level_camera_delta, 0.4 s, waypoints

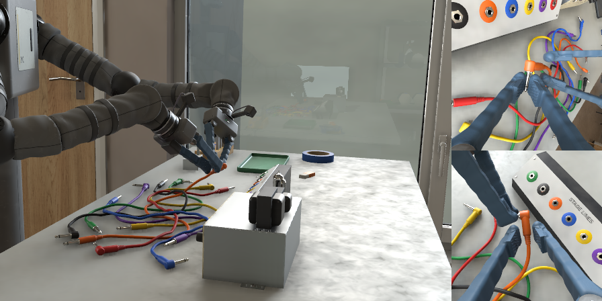R -28 289 1340, 62 64 45, 72 -25 -64, 19. L -19 299 1390, -7 67 -74, -63 -61 -48, 5. Camera 388, 0 18 98, 100 -2 0

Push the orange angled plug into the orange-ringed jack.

R482481487501500502506 L500500500500502497495
